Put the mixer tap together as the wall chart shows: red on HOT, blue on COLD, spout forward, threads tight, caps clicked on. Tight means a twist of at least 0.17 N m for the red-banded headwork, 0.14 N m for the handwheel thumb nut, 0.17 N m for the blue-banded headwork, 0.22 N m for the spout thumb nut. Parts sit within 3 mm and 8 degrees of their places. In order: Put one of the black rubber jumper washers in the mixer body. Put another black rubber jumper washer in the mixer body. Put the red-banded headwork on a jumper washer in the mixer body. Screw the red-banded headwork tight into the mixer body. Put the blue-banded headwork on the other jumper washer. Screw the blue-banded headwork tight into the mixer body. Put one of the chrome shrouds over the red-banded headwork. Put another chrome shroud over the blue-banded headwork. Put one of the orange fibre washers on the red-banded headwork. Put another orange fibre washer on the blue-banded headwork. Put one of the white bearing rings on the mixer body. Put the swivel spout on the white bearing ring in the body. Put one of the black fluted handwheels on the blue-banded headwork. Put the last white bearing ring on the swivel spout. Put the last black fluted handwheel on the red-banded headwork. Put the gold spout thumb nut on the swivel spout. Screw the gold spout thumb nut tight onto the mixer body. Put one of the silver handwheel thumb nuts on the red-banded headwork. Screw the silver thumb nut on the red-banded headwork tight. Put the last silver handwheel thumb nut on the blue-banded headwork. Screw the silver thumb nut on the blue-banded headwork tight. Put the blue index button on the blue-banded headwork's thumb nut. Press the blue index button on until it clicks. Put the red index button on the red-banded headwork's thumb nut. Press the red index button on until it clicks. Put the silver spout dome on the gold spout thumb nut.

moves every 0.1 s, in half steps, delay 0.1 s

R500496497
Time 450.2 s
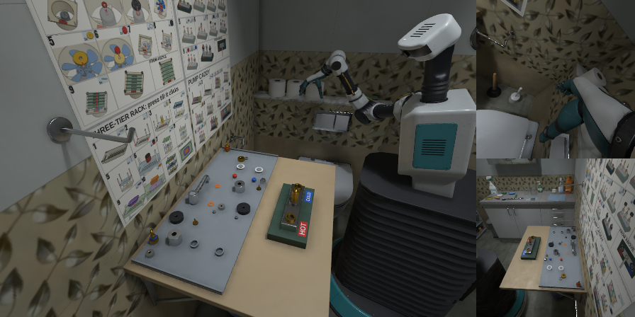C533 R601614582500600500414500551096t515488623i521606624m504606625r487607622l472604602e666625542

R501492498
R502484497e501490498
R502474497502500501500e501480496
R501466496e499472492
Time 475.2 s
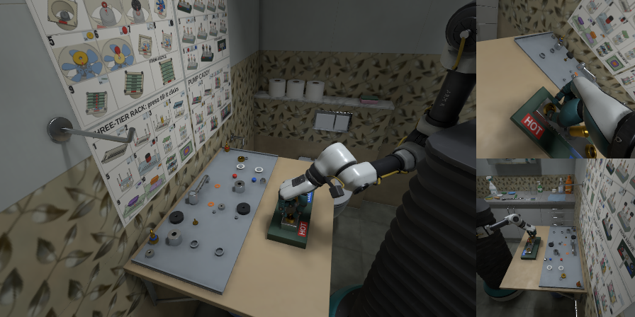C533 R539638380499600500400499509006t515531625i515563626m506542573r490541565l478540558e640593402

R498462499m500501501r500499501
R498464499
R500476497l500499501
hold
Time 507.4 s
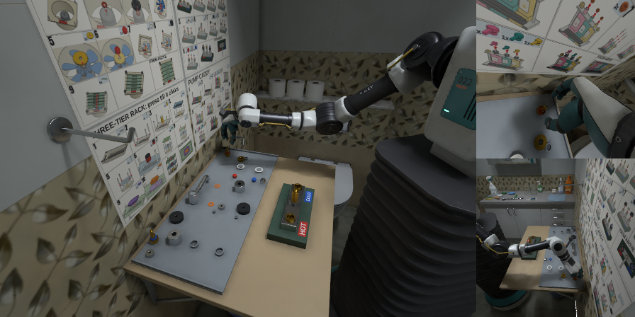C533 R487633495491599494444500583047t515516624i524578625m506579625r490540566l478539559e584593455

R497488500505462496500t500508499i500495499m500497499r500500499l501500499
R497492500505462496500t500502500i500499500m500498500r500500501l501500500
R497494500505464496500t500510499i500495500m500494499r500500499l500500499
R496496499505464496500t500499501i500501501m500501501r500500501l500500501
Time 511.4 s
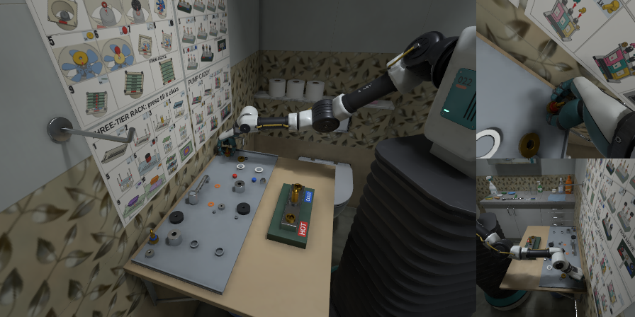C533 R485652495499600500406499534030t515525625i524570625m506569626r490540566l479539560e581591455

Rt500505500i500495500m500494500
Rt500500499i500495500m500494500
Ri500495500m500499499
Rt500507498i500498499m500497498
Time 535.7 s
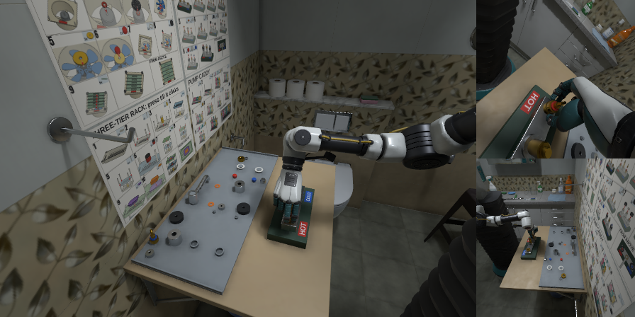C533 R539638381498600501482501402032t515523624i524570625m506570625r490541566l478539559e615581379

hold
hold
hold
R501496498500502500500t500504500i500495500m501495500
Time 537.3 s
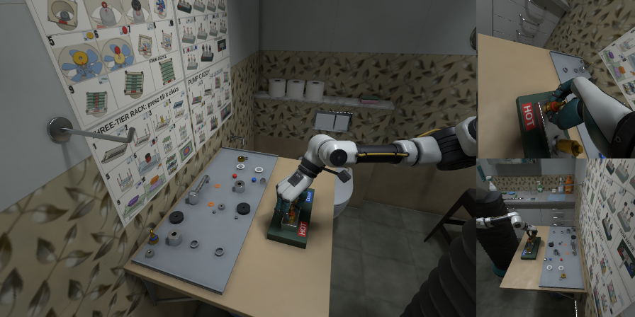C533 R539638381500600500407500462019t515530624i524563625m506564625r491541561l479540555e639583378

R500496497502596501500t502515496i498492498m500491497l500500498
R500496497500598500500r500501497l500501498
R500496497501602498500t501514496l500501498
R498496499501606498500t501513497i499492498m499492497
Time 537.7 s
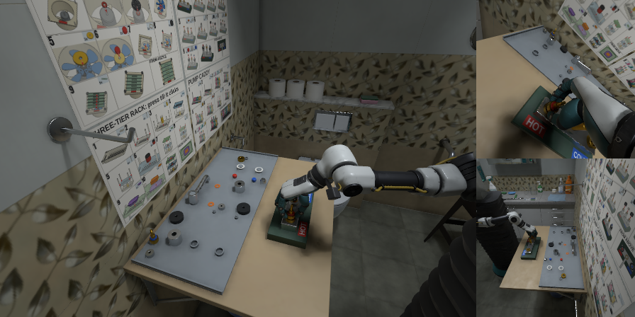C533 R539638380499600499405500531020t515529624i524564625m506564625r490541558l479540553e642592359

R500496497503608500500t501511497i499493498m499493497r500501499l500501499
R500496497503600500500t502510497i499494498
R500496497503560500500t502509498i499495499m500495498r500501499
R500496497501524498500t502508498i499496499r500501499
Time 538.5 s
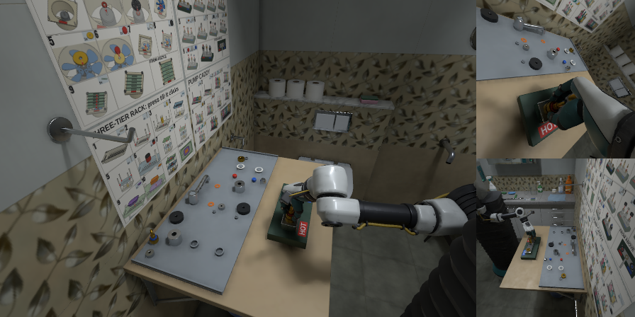C533 R539638380499600500461500592021t514528624i524563626m506564625r490543556l478542551e627596338

R500496497500494500500t499499500i500501500m500501500
R501496498500484500500t500497500i500503500m500503500
R501498498500470500500t500495500i500505500m500505500
R501498498500450500500
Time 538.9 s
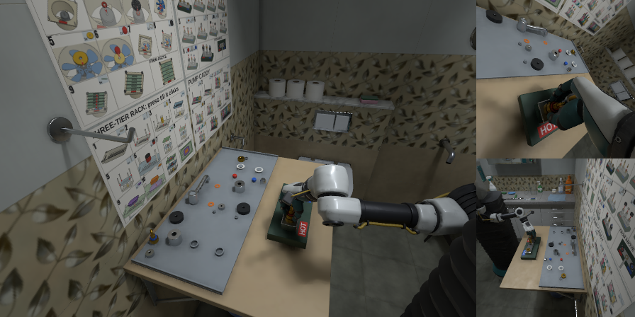C533 R539638380499600500456500590024t514527624i524565626m506566626r490543556l478542551e629596339

R500498500500428500500t500498500i500504500r500498502l500499502
R500496500500408500500t501500500r500499504l500499503
R501496498502398501500r500497505l501497504
R500496497502398501500r500499506l501499505
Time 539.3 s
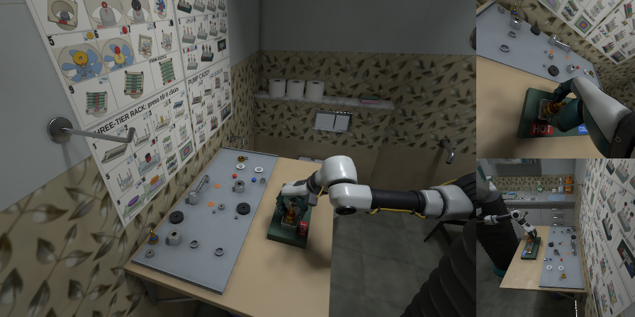C533 R539638381500600500418500557032t514523624i524570626m506570626r490541558l478541553e638595350

R500498497500402500500
R500496497500404500500r500501503l500500503
R500498497498408499500r500500502
R498496499498406499500r500500502l500500502
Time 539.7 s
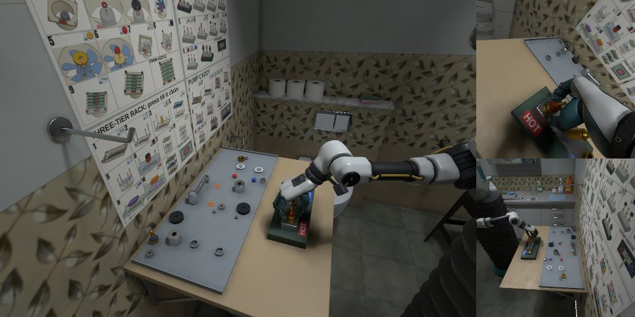C533 R539638380500600501400500496032t515523624i524570626m506570626r490540563l479540557e642587371

R498496499498406499500
R500496500498404499500
R498496499498400499500r500500501
R498494499498396499500
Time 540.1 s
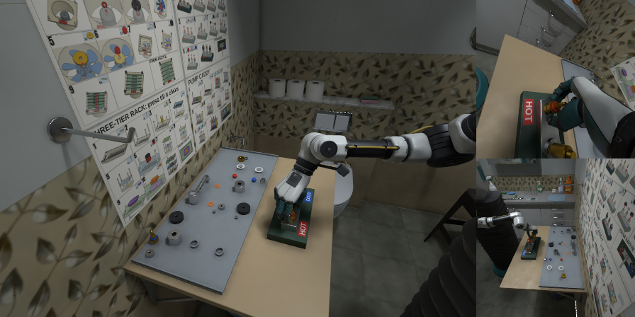C533 R539638381500600501431501427032t515523624i524571626m506570626r490540565l479539559e631581382

R500494497498392499500
R500494497498406499500
R499494494498448499500
hold
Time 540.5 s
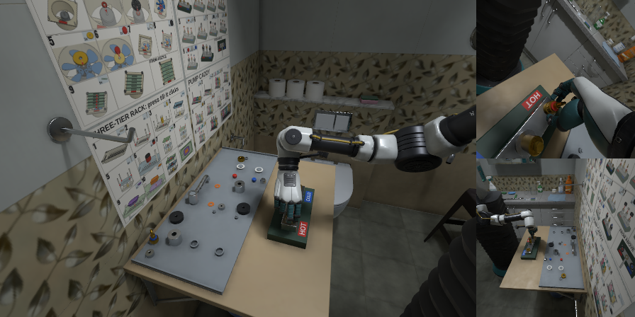C533 R539638381499600500498500400032t515523624i524571626m506570626r490540566l479540559e610581377

hold
hold
R501498498501502498500t500504501i500494500m501494500
R501498498500506500500
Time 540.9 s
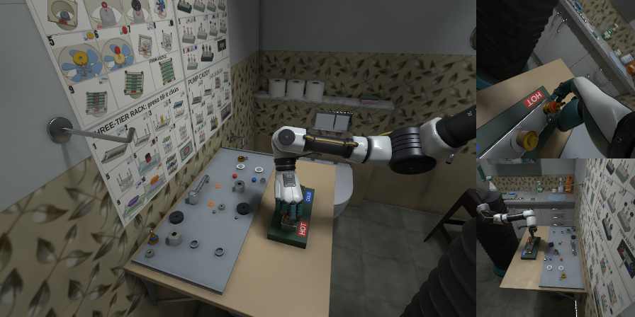C533 R539638380499600500505500400032t515523624i524571626m506570626r490540566l479540559e607580376

R500496497500514500500t500505500i500494500
R501496498500526500500t500504499i500497499m500498499
R503498500500550500500t501509498i499496499m499496499r500500498l500500499
R504498498500570500500t502511497i499495498m499495498r500500497l501500497
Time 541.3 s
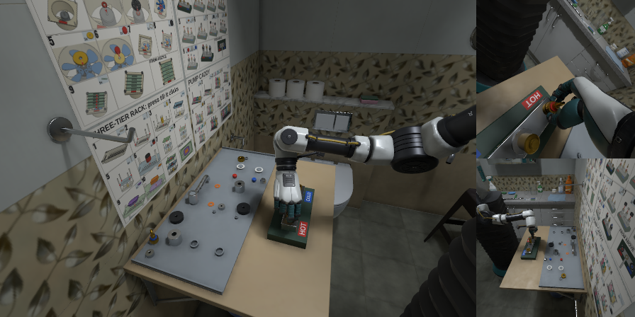C533 R539638380500600500495500400023t514527625i524565626m507564626r490540566l479540559e610581377

R504496498500586500500t503513497i499494499m500494498
R502498497499598502500i499494498m500495498r500500497
R502498497500598503500t503511497r500500497l500500498
R504496495500596503500t503510497i499495498m500496498l500500498
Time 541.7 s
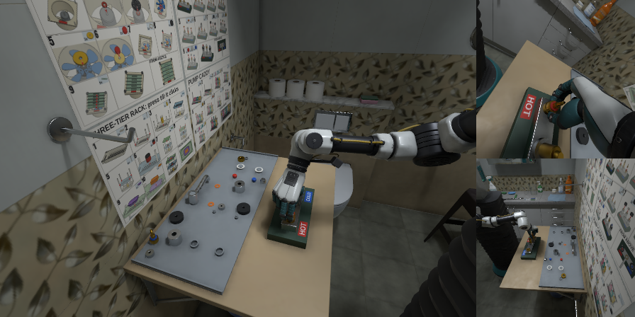C533 R539638381500600500439500421020t514529624i524564625m506563625r490540563l479540557e628580382

R501496496499594502500t503508498i499495499m500497499r500500497l500500498
R501498496499594502500r500500497l500501498
R499496494500594500500t503510497i499494498m500495498l500501498
R499496494500596500500i499494498r500501498l500501498
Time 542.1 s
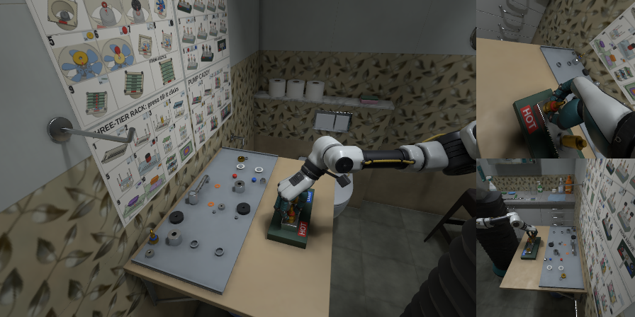C533 R539638381500600500402500479020t514529624i523564625m506563625r491540560l479540554e641585375

R499498494502598501500r499501498l500501498
R498496496503602500500
R498496496501608498500t504514497i499493498m499494498r499501499
R498496496500610500500t504515496i499492498m499493497
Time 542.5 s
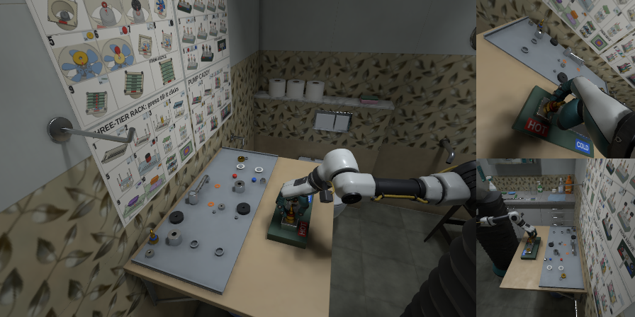C533 R539638381499600499412500548020t514529624i523564625m507563625r490541557l478541552e640594353

R498496496502598501500t504516496r500502499
R498496496503558500500t503515496
R497496498501522498500t503514496m500494498
Rt503512497i499493498m500495498l500500499
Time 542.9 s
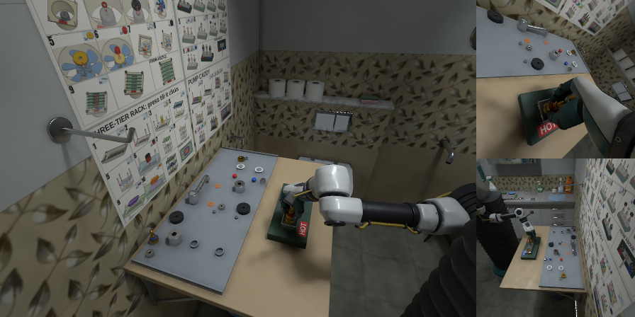C533 R540638380499600500459500591019t514529624i523564625m506563625r490542556l478541551e628596339

Rt503511497
Rt502508498i500496499m500497499
R498496496501498498500t501502500i500499500m500499500l500500501
R498496496501494498500t500499500i500501500m500501500
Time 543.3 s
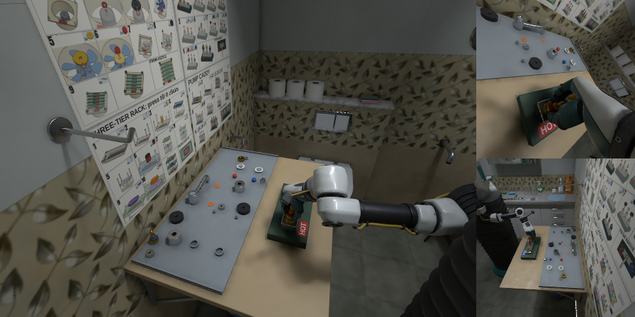C533 R539638381499600500461500592020t514529624i523564625m506563625r490543556l478541551e627596339

R498496496500484500500t500497500i500503500m500503500
R498496499500470500500t500496500i500505500m500505500
R501498498500448500500
R501498498500428500500m500503500r500499501
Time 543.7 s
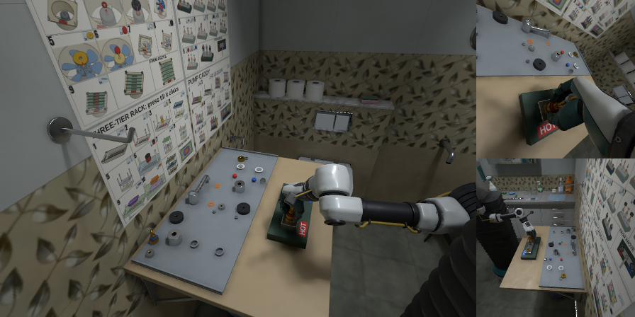C533 R539638380500600500450500587026t513526624i524567625m506566625r490543556l478542552e630596340

R501498498500410500500t501499500m500502500r500498503l501498503
R500496500502398501500r500497504l501499503
R501496498502396501500r500499506l501498506
R501498498500400500500t501499500m501501500
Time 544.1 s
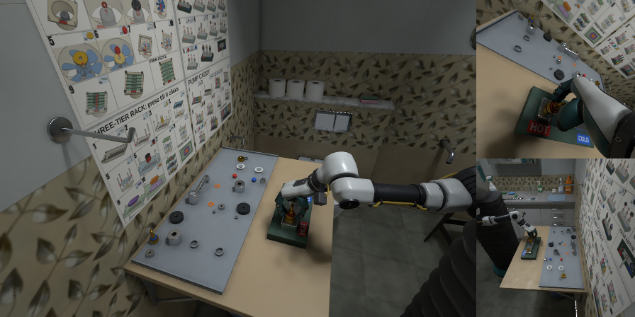C533 R539638380500600501409500542031t514524624i524570625m506569625r490541559l478540554e640593355

R500498497498402499500r500500503l500499504
R498496499498404499500r500500502l500500502
R498496499500406500500r500500502
R498496499500406500500i500501500r500500502
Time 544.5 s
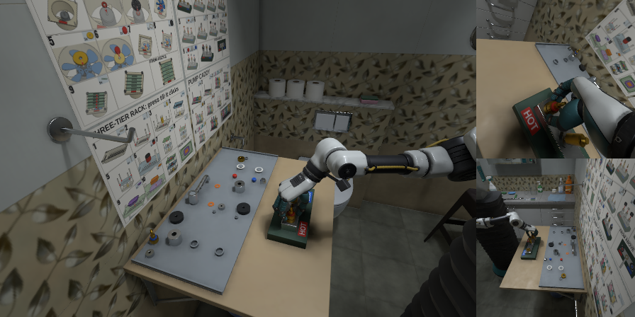C533 R539638380500600501404500471032t515523624i524570625m507570625r490540564l478539559e640585376

R498496499498406499500r500500502
R500496500498398499500
R501496498498394499500
R500496497498394499500
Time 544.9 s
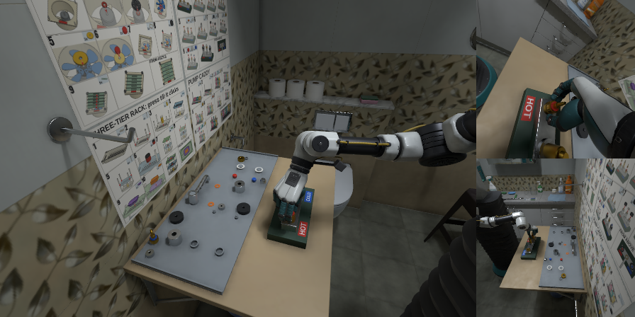C533 R539638381500600501438501421033t515523624i524571625m507570625r490540566l478539559e626581382

R498494496498408499500
R499494494500446497500
hold
hold
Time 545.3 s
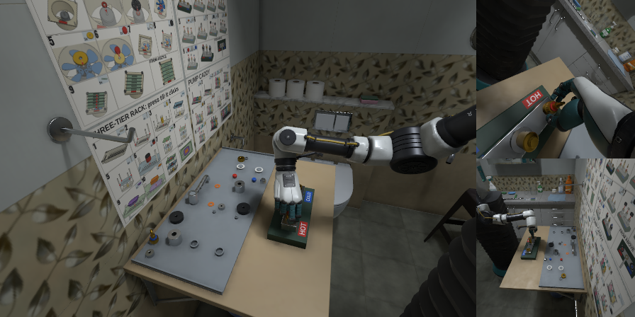C533 R539638380499600500504500400033t515523624i524571625m507570625r490540566l478539559e607581376

R503496500500500500500
hold
hold
R501496498500502500500t500505500i500495500m500495500
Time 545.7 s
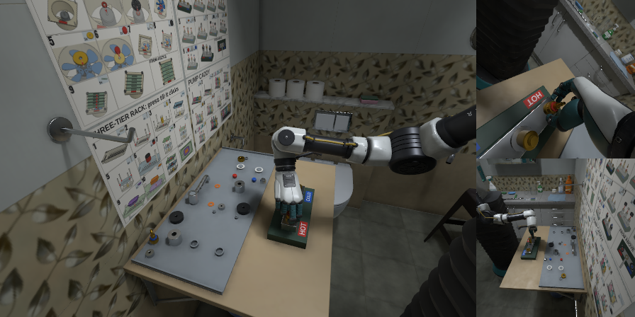C533 R539638380499600500506500400033t515523624i524571625m507570625r490540566l478539559e607580375

R501496498500506500500
R502498497500514500500i500495500m500495500
R502498497500526500500t500499500i500499500m500499500
R503498500500550500500t501508498i500496499m500497499r500500499
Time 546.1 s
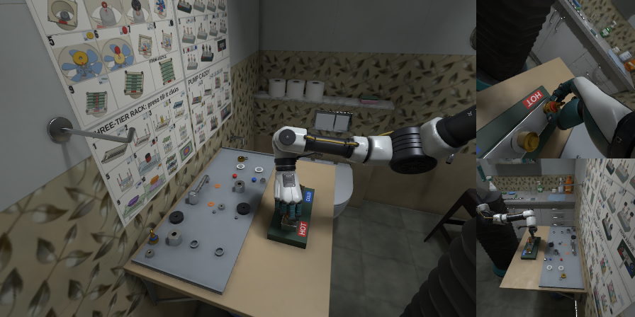C533 R539638380499600500500500400024t515527624i524566626m507566625r490540566l478539559e608581376

R501496498500572500500t502516496i499493498m499494498r500500497l501500497
R503496500500588500500t502522493i499489497m499490496
R502496497499596502500t503519494r500500497
R501496496500598503500t503519494i498489497r500500497l501501498
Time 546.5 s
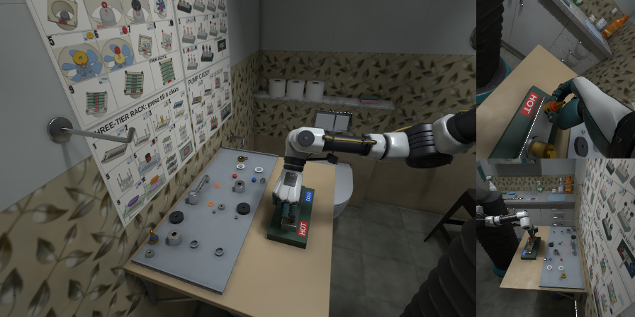C533 R539638381500600500454501411019t514530624i524565625m506563625r490540564l479539557e623581382

R501496496500596503500t504518495l501501498
R501496496499594502500t504517495i498490497m500492497r500500497l500501498
R499496494499594502500t504515496i499491498m500493498r500500497l500500498
R499496494502594501500t504512497i499493498m500495498l500500498
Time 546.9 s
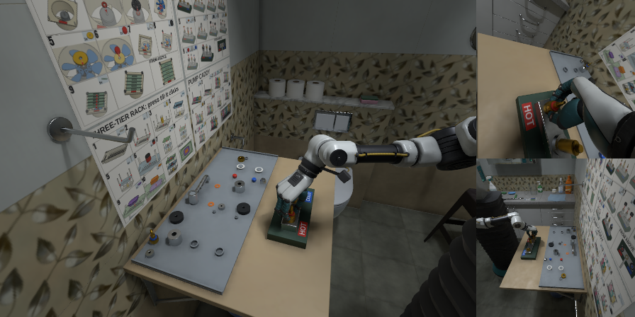C533 R539638381500600500407500462019t514530624i524564625m506563624r490540561l479540555e639583379

R498496496502594501500t504511497i499494498m500496498r500501497l500501498
R498498496502600501500t503509498i499495499m500497499l500501498
R498498496500604500500t503507498i499496499m500498499
R498496496500606500500r500501499l500501499
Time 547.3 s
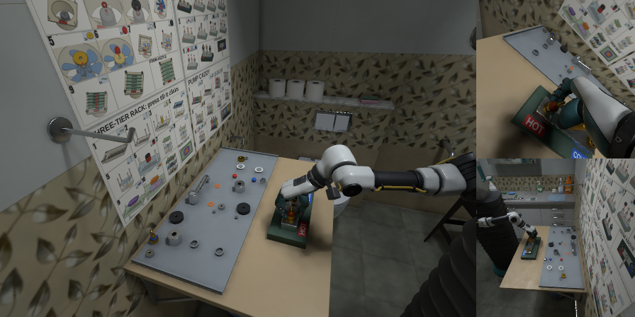C533 R539638381499600499405500531020t514529624i524564625m506563625r490541557l479541552e641592359

R497498498501606498500t503506498
R497498498501600498500r499502499
R498496496503562500500t503510498i499494498m500497499
R498496496503522500500t504514497i499492498m500495499
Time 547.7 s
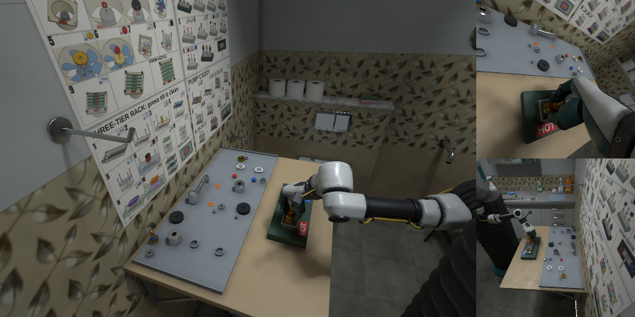C533 R539638381499600499452500588020t514529624i523564625m506563624r490542557l478542551e630596340

Rt504517495i499491497m500493498
hold
Rt503511497i499494498m500495498
R497496498501498498500t501503500i500498500m500499500
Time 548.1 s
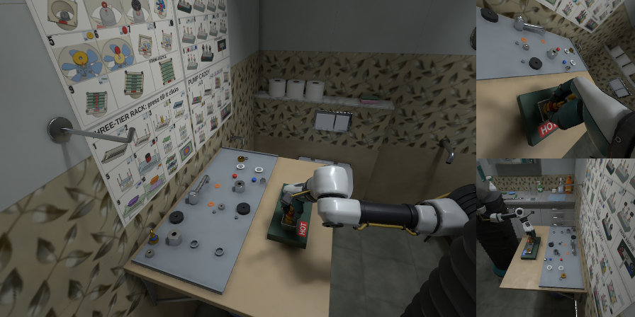C533 R539638380499600500461499592019t514529624i524564625m506563625r490543556l478542551e628596338

R498496499500494500500t500498500i500501500m500502500
R498496499500484500500t500496500i500504500m500504500
R500498497500472500500t500495500i500505500m500505500
R500498497500450500500m500504500
